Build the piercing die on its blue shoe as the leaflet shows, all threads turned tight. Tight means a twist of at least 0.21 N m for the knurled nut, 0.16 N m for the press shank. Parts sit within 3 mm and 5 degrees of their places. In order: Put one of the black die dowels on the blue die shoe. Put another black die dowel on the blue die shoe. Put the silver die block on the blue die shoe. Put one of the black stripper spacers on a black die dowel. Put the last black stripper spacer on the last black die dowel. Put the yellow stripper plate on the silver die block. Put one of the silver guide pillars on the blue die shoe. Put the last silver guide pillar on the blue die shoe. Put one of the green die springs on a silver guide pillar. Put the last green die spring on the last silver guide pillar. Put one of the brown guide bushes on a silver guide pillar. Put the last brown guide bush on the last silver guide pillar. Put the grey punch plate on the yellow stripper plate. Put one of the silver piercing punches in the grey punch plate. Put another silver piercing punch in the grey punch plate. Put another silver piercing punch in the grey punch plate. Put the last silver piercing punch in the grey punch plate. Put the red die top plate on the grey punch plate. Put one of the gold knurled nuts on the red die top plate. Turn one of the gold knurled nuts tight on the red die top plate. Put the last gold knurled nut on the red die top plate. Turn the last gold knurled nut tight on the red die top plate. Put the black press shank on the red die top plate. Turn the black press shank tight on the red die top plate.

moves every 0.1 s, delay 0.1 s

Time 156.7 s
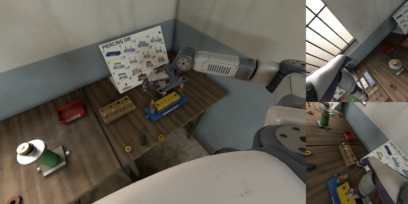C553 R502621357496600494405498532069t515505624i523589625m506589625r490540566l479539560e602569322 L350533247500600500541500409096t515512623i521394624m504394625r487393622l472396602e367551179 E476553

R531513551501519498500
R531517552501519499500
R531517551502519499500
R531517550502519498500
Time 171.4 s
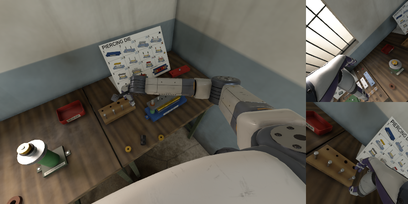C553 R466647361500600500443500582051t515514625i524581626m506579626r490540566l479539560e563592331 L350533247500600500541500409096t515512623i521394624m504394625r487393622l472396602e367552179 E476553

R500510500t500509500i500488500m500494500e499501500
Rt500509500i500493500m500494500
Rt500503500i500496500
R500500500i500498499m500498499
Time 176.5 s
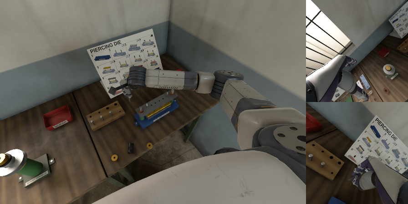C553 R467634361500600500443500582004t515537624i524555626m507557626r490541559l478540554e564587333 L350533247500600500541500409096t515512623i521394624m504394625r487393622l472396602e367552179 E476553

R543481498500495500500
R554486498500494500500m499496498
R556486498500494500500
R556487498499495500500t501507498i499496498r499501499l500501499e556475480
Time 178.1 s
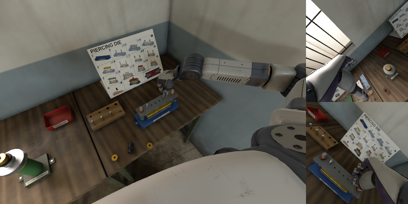C553 R513624359500600500430500572004t515537625i524555625m506556625r490541559l479540554e609568316 L350533247500600500541500409096t515512623i521394624m504394625r487393622l472396602e367552179 E476553

R497502501500500496500
R498504500
R499506500
R500507500
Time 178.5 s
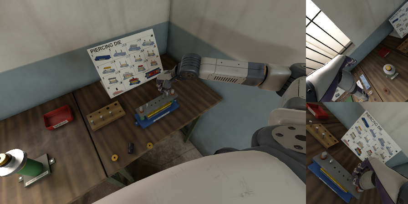C553 R512625360503600499430503572004t515537625i524555625m506556625r490541559l479540554e607569317 L350533247500600500541500409096t515512623i521394624m504394625r487393622l472396602e368552179 E476553

R500506500t501506498m500497499
R500506500
R500505500l500501499
Ri499496499r500501499
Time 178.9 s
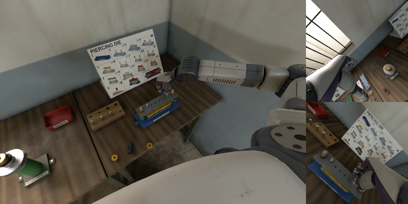C553 R512627360503600499430503572004t515537624i524555626m506556625r490541559l479540554e607570318 L350533247500600500541500409096t515512623i521394624m504394625r487393622l472396602e367552179 E476553

hold
hold
R500507500
R500515500
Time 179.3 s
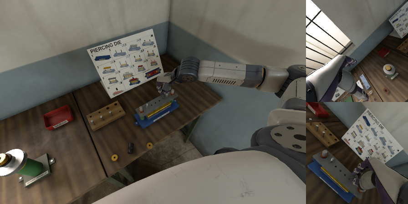C553 R512628360503600500430503572004t515537624i524555626m506556625r490542558l478541553e607570318 L350533247500600500541500409096t515512623i521394624m504394625r487393622l472396602e367552179 E476553

R500520499
R500517499
R500511500
hold
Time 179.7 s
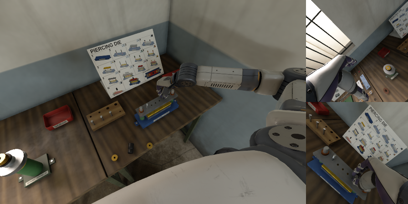C553 R512634359503600499430503572004t515537624i524555626m506556625r490542558l478541553e606572317 L350533247500600500541500409096t515512623i521394624m504394625r487393622l472396602e367552179 E476553

hold
hold
R500501500
R500503500
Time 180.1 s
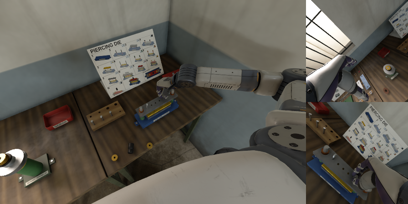C553 R512635360503600499430503572004t515537624i524555626m506556625r490542558l478541553e606572317 L350533247500600500541500409096t515512623i521394624m504394625r487393622l472396602e367552179 E476553

R500505500
R500506500
R500505500t500504499
Rr500500501l500499501
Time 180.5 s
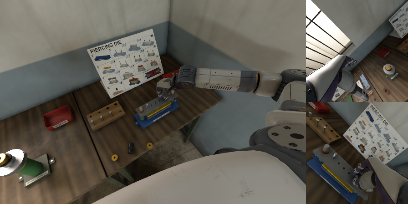C553 R512637360503600500430503572004t515537624i524555626m506556625r490542558l478541553e606573317 L350533247500600500541500409096t515512623i521394624m504394625r487393622l472396602e367552179 E476553

R500500500t500505499
Rt500506498
Ri500497499
hold
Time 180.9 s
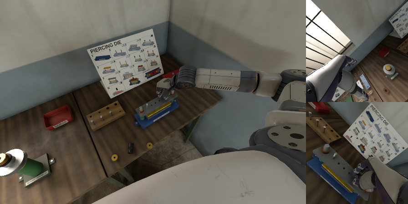C553 R512637360503600500430503572004t515536624i524554626m506556625r490542559l478540554e606573317 L350533247500600500541500409096t515512623i521394624m504394625r487393622l472396602e367552179 E476553

hold
hold
Rt500504499i499498499m500498499
Rt500501500i500499500m500499500
Rt500499500i500501500m500501500
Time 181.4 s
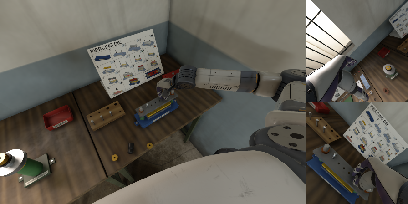C553 R512637360503600500430503572004t515537624i524554625m506556625r490542559l478540554e606573317 L350533247500600500541500409096t515512623i521394624m504394625r487393622l472396602e367552179 E476553

Rt500497500i500504500m500504500
Rt500495500i500507500m500506500
Rt500489500i501515500m500511500r500500502l500499502
Rt500493500i500510500m500508500l500499504
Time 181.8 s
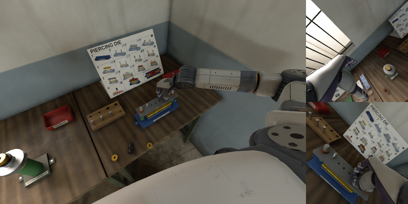C553 R512637360503600500430503572011t514533624i524558625m506560625r490542559l478540554e606573317 L350533247500600500541500409096t515512623i521394624m504394625r487393622l472396602e367552179 E476553

Ri499508500
Rm501501500r499500502l501500503
hold
Rr500500502
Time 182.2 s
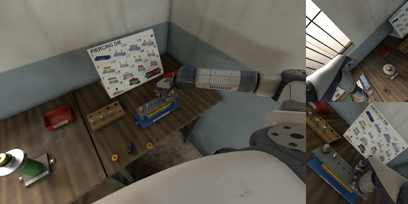C553 R512637360503600500430503572027t514526624i523569625m506568625r490542562l479539558e606573317 L350533247500600500541500409096t515512623i521394624m504394625r487393622l472396602e367552179 E476553

Rr500500502l500500501
R500500500
R500499500i500499500r500499501
R500496500r500499501
R499482499
R493470498500499500500i500499500r500499501
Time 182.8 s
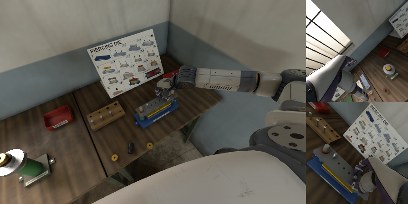C553 R512636359503600500430503572027t515526624i523569625m507568625r490541565l478539559e606573317 L350533247500600500541500409096t515512623i521394624m504394625r487393622l472396602e367552179 E476553

R477468495500498500500
R459477491500497500500
R446493489500496501500
R441506488500496501500
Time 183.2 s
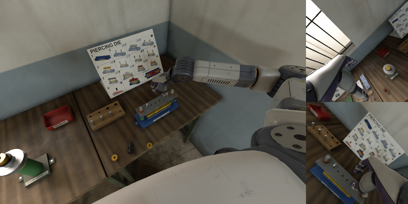C553 R504626358503600500429502570027t514526624i523568625m507568625r490540566l478539559e601573321 L350533248500600500541500409096t515512623i521394624m504394625r487393622l472396602e367552179 E476553

R440514487500496501500e449523523
R440515486500496501500
R440514487500495501500
R440514487500495501500
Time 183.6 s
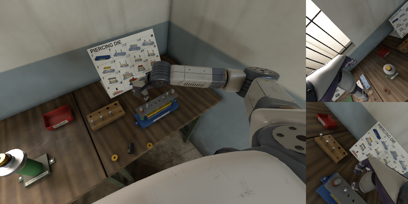C553 R482629353502600500425502566027t515526624i523568625m507568625r490540566l478539559e583582330 L350533247500600500541500409096t515512623i521394624m504394625r487393622l472396602e367551179 E476553

R440515487500496501500
R440515487500496501500
R441514487501496501500e445512502
R446515487501496501500e449509499
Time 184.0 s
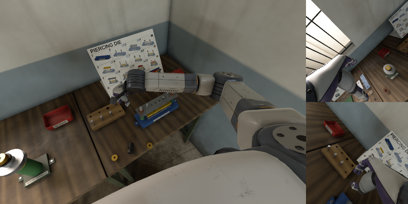C553 R459635348501600499421502562027t515526624i523568625m507568625r490540566l478539559e561589333 L350533247500600500541500409096t515512623i521394624m504394625r487393622l472396602e367551179 E476553

R461519491501497501500
R477522494
R491516498
R498506500500500501500
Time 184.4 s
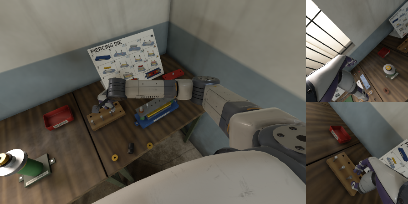C553 R443642344501600500419501558027t515526624i523568625m507568625r490540566l478539559e546593332 L350534247500600500541500409096t515512623i521394624m504394625r487393622l472396602e368552179 E476553

hold
hold
R500500499
R500506500
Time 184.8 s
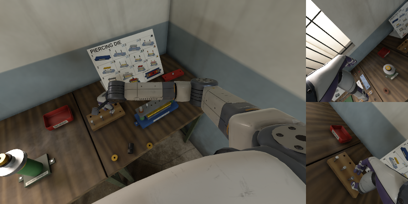C553 R442644344500600500419500558027t515526624i523568625m507568625r490540566l478539559e545594331 L350533247500600500541500409096t515512623i521394624m504394625r487393622l472396602e367552179 E476553

R500513500
R501517500
R500516500
R500510500
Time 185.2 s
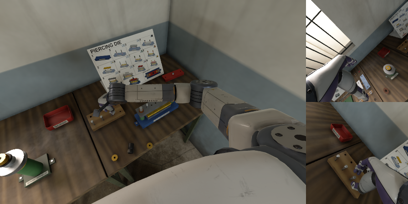C553 R442648344500600500419500558027t515526624i523568625m507568625r490540566l478539559e545596330 L350534247500600500541500409096t515512623i521394624m504394625r487393622l472396602e367552179 E476553

hold
hold
hold
Rt500505500i500495500m500495500
hold
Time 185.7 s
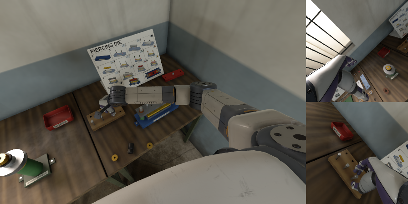C553 R442650344500600500419500558027t515526624i523568625m507568625r490540566l478539559e545597330 L350534247500600500541500409096t515512623i521394624m504394625r487393622l472396602e367552179 E476553

Rt500505500i500495500m500495500
Rt500505500i500495500m500495500
Rt500505500i500495500m500495500
Rt500505500i500495500m500494500
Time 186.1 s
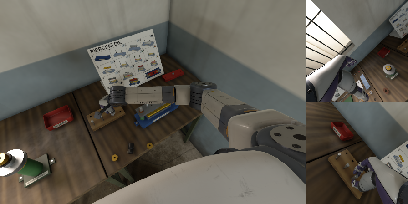C553 R442650344500600500419500558014t515532625i523561625m507561626r490540566l478539559e545597330 L350534247500600500541500409096t515512623i521394624m504394625r487393622l472396602e367552179 E476553

Rt500505500i500495500m500494500
Rt500501500i500495500m500499500
Ri500494500
Rt500505498i500499499m499496498
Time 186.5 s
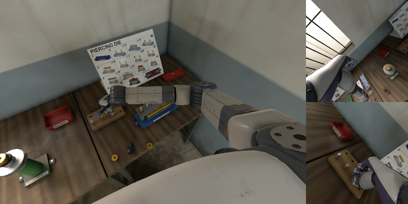C553 R442650344500600500419500558006t515535625i524556626m507557626r490540566l478539559e545597330 L350534247500600500541500409096t515512623i521394624m504394625r487393622l472396602e367552179 E476553

Rt501510497i499498498m499494497r500500498l501500498
Rt501508498i499500499m500495498r500500497
R500497500i500499499r500500497l501500497
R500485500i500498499r500500497
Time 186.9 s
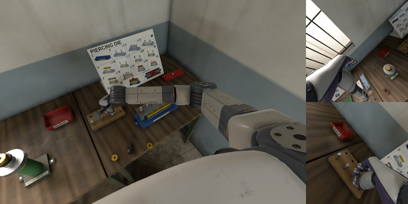C553 R442650344500600500419500558004t515537624i523555625m506556626r490540564l479539558e545597330 L350534247500600500541500409096t515512623i521394624m504394625r487393622l472396602e367552179 E476553

R502469501l500500498
R510456502500499500500e511479513
R522451505500498500500t499506498r500501498l500501499
R538461507500497500500m499495498l500501499
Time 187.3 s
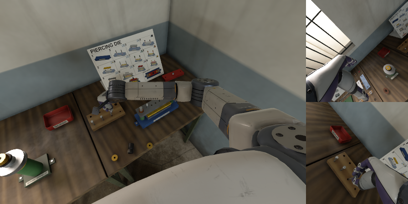C553 R443640344500600500418500558004t516537625i524555625m507557626r490540561l479539555e547593332 L350534247500600500541500409096t515512623i521394624m504394625r487393622l472396602e368552179 E476553

R551474509500496500500t499507498i499497499m499494498l500501498
R559484510500496500500t500508498r500501498
R560487511499496500500
R561488511499495500500l500501499e561478490
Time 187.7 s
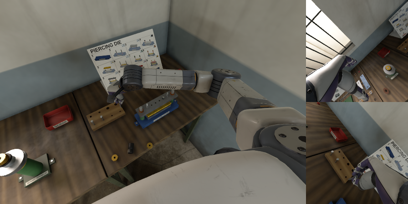C553 R460628347500600501416499554004t515537625i524555625m506556626r490541559l478540554e564586334 L350533247500600500541500409096t515512623i521394624m504394625r487393622l472396602e367552179 E476553

R560488511499495499500e559475487
R560488511500495499500e557475482
R559488510500496500500e553474478
R559489510500496500500
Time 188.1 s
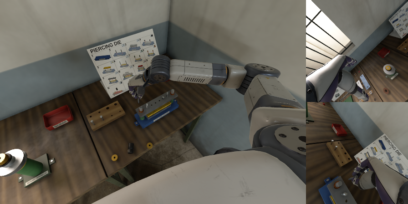C553 R484623351500600500413500549004t515537625i524555625m506556626r490542558l478541553e587577329 L350533247500600500541500409096t515512623i521394624m504394625r487393622l472396602e367552179 E476553

R556491510499496500500
R543501508499496500500
R527510505
R511511502
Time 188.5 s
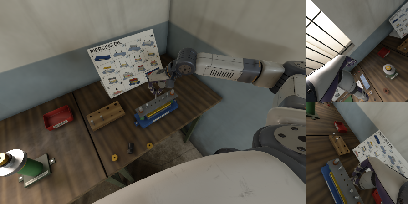C553 R504621355500600500410500544004t515537625i524555625m506556626r490542558l478541553e605568320 L350533247500600500541500409096t515512623i521394624m504394625r487393622l472396602e367552179 E476553

R503506501
hold
R500500500
Rt499508497m500494497r500501499
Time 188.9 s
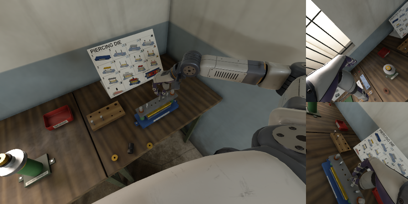C553 R508624355500600500410500543004t515537625i524555625m506556626r490542558l478541553e607568318 L350534247500600500541500409096t515512623i521394624m504394625r487393622l472396602e367552179 E476553

R500500500501500499500
R498500501501500497500
R497502501501500497500
R498504501501500498500
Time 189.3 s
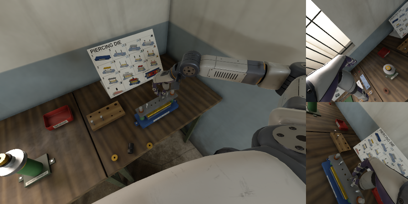C553 R507624356501600500410501543004t515537624i524555625m506556626r490543557l478541553e606568318 L350533247500600500541500409096t515512623i521394624m504394625r487393622l472396602e367552179 E476553

R499506500
R500507499
R500507499
R501507500
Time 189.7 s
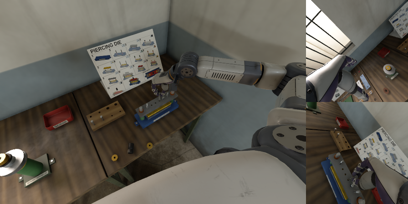C553 R507626356503600501410502543004t515537624i524555625m506556626r490543557l478541553e605569319 L350533247500600500541500409096t515512623i521394624m504394625r487393622l472396602e367552179 E476553

R500505500
R500503500
hold
hold
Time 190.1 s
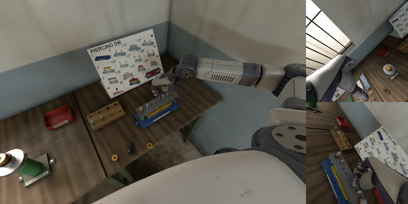C553 R507628356503600501410502543004t515537624i524555625m506556626r490543557l478541553e605570319 L350533247500600500541500409096t515512623i521394624m504394625r487393622l472396602e367552179 E476553

R500507500
R500515500
R500519500
R500517500
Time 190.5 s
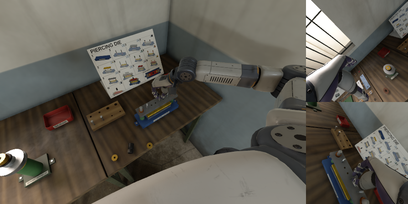C553 R507631356503600501410502543004t515537624i524555625m506556626r490543557l478541553e605571319 L350533247500600500541500409096t515512623i521394624m504394625r487393622l472396602e367552179 E476553

R500511500
hold
hold
hold
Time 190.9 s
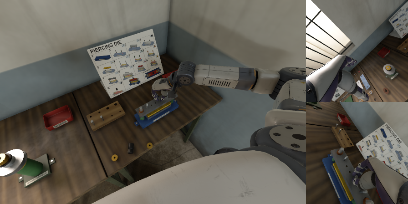C553 R507635356503600501410502543004t515537624i524555625m506556626r490543557l478541553e604573319 L350533247500600500541500409096t515512623i521394624m504394625r487393622l472396602e367552179 E476553

R500501500
R500503500
R500505500
R500506500t498508498
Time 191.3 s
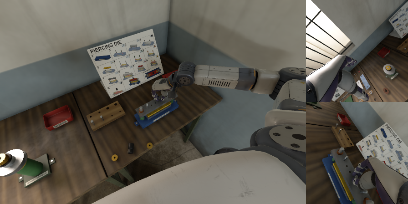C553 R507636356503600501410502543004t515537624i524555625m506556626r490543557l478541553e604573319 L350533247500600500541500409096t515512623i521394624m504394625r487393622l472396602e367552179 E476553

R500505500
hold
hold
R500500500
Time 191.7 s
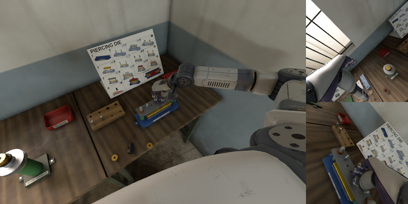C553 R507637356503600501410502543004t514537625i524554625m506556626r490543557l478541553e604573319 L350533247500600500541500409096t515512623i521394624m504394625r487393622l472396602e367552179 E476553

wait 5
Rt499506498i500499500m500496498
Rt500501500m500499500
Rt500498500i500502500m500501500
Rt500496500i500504500m500504500
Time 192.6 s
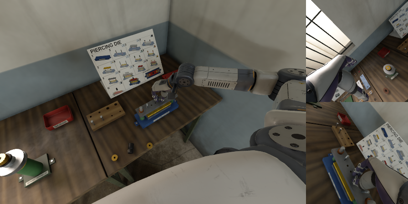C553 R507637356503600501410502543005t514536625i524554625m506557626r490543557l478541553e604573319 L350533247500600500541500409096t515512623i521394624m504394625r487393622l472396602e367552179 E476553

R501500500t500494500i500507500m500508500r500500501l500500501
Rt500491499i500511500m500512499r500499502
Rt501493499m500508499r500497504l501497503
Rt501497500m500503500r500498504l501498504
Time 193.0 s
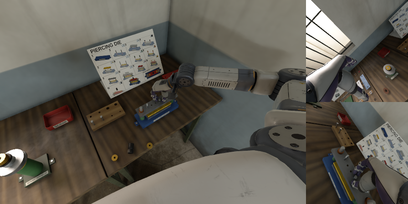C553 R507637356503600501410502543023t514528624i524564625m506567625r490542559l478541554e604573318 L350533247500600500541500409096t515512623i521394624m504394625r487393622l472396602e367552179 E476553

Rl500500503
Rm500499500r500500502l500500503
Rr500500502
Rr500500502l501499502
Rr500500502
